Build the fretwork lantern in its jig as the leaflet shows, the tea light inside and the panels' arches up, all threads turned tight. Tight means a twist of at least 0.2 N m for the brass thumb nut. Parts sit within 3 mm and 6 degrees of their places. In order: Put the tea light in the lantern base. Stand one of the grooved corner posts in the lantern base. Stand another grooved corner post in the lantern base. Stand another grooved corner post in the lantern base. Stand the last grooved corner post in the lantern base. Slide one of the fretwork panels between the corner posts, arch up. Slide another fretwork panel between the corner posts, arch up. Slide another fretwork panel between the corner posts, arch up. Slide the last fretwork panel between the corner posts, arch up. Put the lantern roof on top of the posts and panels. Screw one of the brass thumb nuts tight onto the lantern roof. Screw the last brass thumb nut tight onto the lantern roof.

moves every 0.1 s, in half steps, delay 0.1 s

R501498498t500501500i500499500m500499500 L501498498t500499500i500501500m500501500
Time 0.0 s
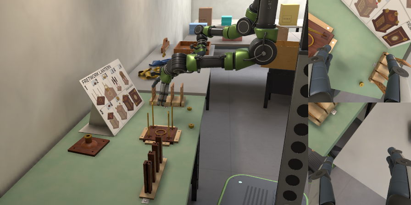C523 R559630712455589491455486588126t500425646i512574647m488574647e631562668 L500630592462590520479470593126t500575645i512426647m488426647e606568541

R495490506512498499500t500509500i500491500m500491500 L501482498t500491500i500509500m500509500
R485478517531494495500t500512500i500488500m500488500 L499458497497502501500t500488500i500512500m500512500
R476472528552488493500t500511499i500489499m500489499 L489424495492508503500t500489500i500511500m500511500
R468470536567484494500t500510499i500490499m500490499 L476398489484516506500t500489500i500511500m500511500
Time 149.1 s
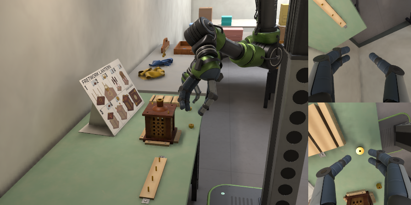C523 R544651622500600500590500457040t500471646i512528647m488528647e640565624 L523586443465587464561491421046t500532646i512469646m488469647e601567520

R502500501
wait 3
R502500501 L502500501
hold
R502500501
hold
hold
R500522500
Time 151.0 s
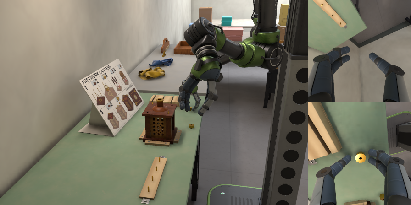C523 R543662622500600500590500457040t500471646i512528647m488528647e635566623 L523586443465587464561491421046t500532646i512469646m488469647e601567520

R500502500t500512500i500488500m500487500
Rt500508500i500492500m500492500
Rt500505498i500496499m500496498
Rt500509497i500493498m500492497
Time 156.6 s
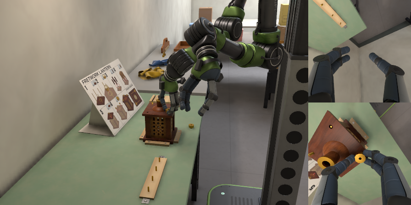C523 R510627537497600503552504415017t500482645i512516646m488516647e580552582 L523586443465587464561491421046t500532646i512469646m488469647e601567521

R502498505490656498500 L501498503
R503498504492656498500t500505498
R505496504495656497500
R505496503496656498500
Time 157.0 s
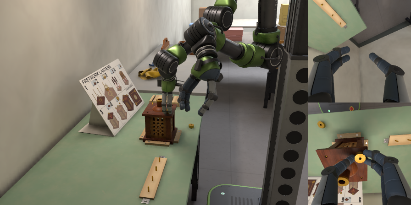C523 R510627537497600500468499405017t500482645i512517645m488516647e567540575 L523586443466587464561491421046t500532646i512469646m488469647e601567520

R505496503496656498500
R504496502496656498500
R504498502495656496500
R503498499495656496500
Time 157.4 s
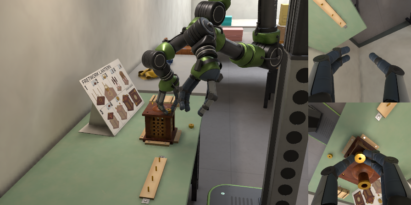C523 R510627537497600500407497463017t500482645i512517646m488516647e559534577 L523586443466587464561491421046t500532646i512469646m488469647e601567521

R503498499495656497500
R503498499496656498500
R503498499496656498500
R501498498496656500500
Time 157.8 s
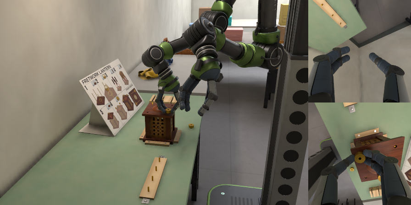C523 R510627537498600502418497557018t500481645i512517646m488516647e568549590 L523586443466587464561491421046t500532646i512469646m488469647e601567521

R500498500496656500500
R500496500495656502500
R500498500495656502500
R500498500494650504500
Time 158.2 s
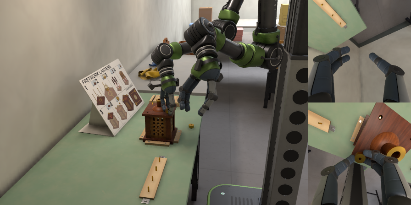C523 R510627536500600503480497598018t500481645i512517646m488516647e577557597 L523586443466587464561491421046t500532646i512469646m488469647e601567521

R499498502494644504500
R500496500496616505500
R498496499496572505500
hold
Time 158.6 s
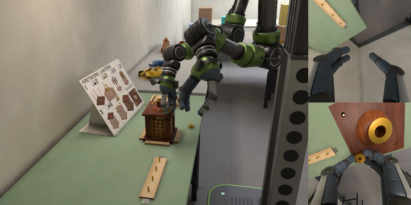C523 R510627537501600501553499585018t500482645i512517646m488516647e588562601 L523586443466587464561491421046t500532646i512469646m488469647e601567521

hold
R500496500499504502500
hold
hold
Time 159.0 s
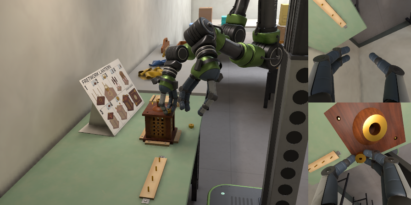C523 R510627536500600500560500580018t500482645i512517646m488517647e590562601 L523586443466587464561491421046t500532646i512469646m488469647e601567520

hold
R502496501499492502500t500503499i500497499
R502496501500478500500t500501500i500499500m500499500
R504492502500442500500t500499500i500501500m500501500
R504488502501404498500t500498500i500502500m500502500
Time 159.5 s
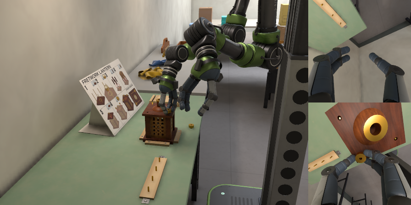C523 R510627536499600500554500584019t500482645i512518646m488517647e589562601 L523586443466587464561491421046t500532646i512469646m488469647e601567520

R504488502500374500500t500497500i500502500m500503500
R504492500500356500500i500501500
R504496500498348499500
R504496500498346499500i500499500
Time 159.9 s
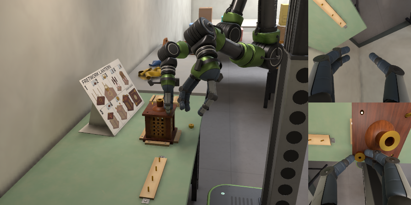C523 R510626537499600502499498600024t500479645i512520646m488520647e583560600 L523586443466587464561491421046t500532646i512469646m488469647e601567520

R503496499499346497500m500502500
R504496502499346497500i500501500m500501500
R504496502499344497500t500499500
R505496503502344496500
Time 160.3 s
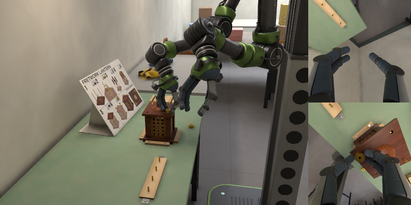C523 R510626537498600501417498555025t500479645i512520646m488521647e566547589 L523586443466587464561491421046t500532646i512469646m488469647e601567521

R505496503502344496500
R507494503502346496500
R506494505501346498500
R505494504501346498500
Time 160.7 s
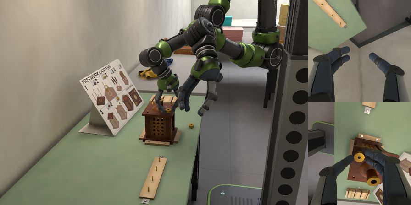C523 R510626537498600500402498482026t500478645i512521646m488521647e559537580 L523586443466587464561491421046t500532646i512469646m488469647e601567521

R505496504503344499500m500500499
R503498504503344499500
R503498504506344501500
R504498502510346502500
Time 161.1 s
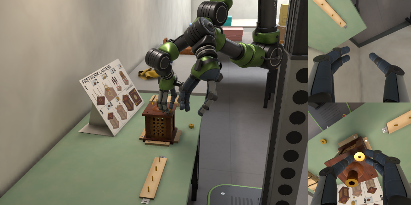C523 R510626537500600499461499408026t500478645i512521646m488521646e565538575 L523586443466587464561491421046t500532646i512469646m488469647e601567521

R504498502514346504500
R502500501514346502500
R501498503509346500500
R501498503502344496500
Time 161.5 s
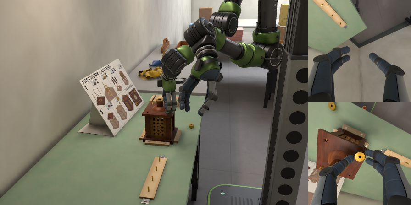C523 R510626537498600503536504407026t500478645i512521646m488521646e575548579 L523586443466587464561491421046t500532646i512469646m488469647e601567521

R500496504496344494500
R500496504494346493500
R499498502495350496500
R500502500496356500500
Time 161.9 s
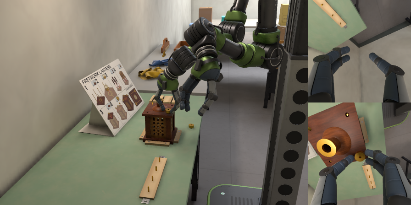C523 R510626537500600502595500468026t500478645i512521646m488521646e587558591 L523586443466587464561491421046t500532646i512469646m488469647e601567521

R498504499496384503500
R498502499497428505500
hold
hold
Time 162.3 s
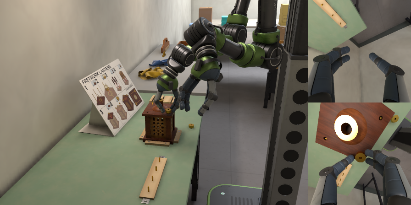C523 R510627537500600501594500535026t500478645i512521646m488521646e591562599 L523586443466587464561491421046t500532646i512469646m488469647e601567520

hold
hold
R504500502500502500500t500504500i500497500m500497500
R504500502500506500500t500505500i500496500m500496500
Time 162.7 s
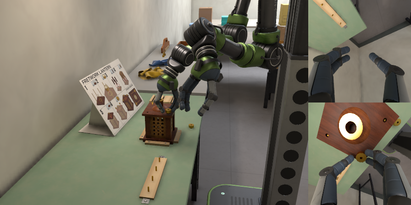C523 R509627536499600500592501539026t500478645i512521646m488521646e591562599 L523586443466587464561491421046t500532646i512469646m488469647e601567520

R504500502500510500500m500496500
R502498501500520500500t500501500i500501500m500499500
R503498504498554499500t500502499i500498499m500498499
R503500504498592499500i500499499m500499499
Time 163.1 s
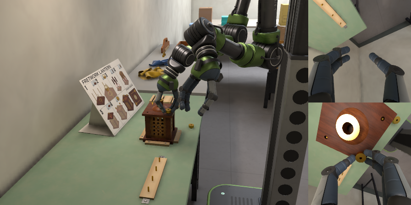C523 R510627537499600500596500528019t500482645i512518646m488518646e591562599 L523586443466587464561491421046t500532646i512469646m488469647e601567521

R503500504499626502500t500503499i500497500m500497500
R503500504503644504500t500504499m500498500
R503500504507652510500m500498500
R504500502509654513500t500505498m500498499
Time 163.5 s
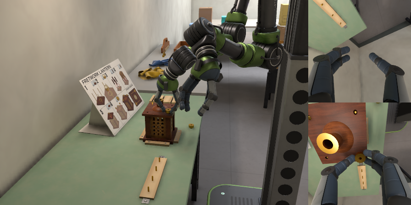C523 R510627537500600500594500465018t500482645i512517646m488517646e588559593 L523586443466587464561491421046t500532646i512469646m488469647e601567520

R504500502504654511500i500497499m500497499
R505498504496656505500t500505499
R504496506491656500500
R504496506490656498500
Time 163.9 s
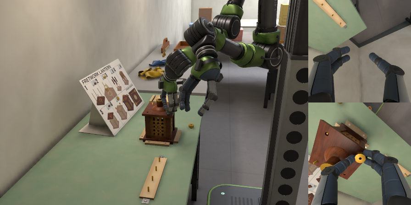C523 R510627537497600502533503406017t500482645i512517646m488516646e577550580 L523586443465587464561491421046t500532646i512469646m488469647e601567521

R505496504492654498500
R505496503494656499500
R504496500496656498500
R504498500495656497500
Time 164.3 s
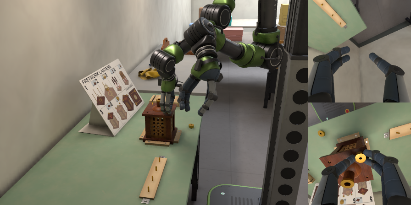C523 R510627537497600500450498414017t500483645i512518646m488517646e564538575 L523586443466587464561491421046t500532646i512469646m488469647e601567521

R504498500495656497500
R504498500495656497500
R503498499495656496500
R503498499495656496500
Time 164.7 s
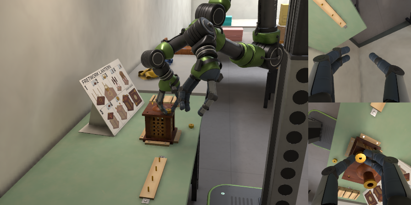C523 R511627537497600501401497483017t500483645i512518646m488517646e559537579 L523586443466587464561491421046t500532646i512469646m488469647e601567521

R500498500496658498500
R501498498496658498500
R500498500496658500500
R500498500495658502500
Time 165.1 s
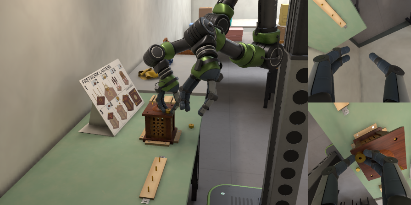C523 R511627537499600502424498565017t500483645i512517646m488516646e567549590 L523586443466587464561491421046t500532646i512469646m488469647e601567521

R500498500495658502500
R499498502495656502500
R499498502494652504500
R499498502496644505500
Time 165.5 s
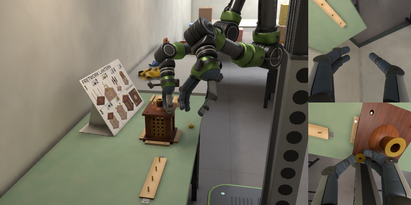C523 R510627537501600502501498600017t500482645i512517646m488516646e581559598 L523586443466587464561491421046t500532646i512469646m488469647e601567521

R500498500496616505500
R500496500496574505500
hold
R500498500
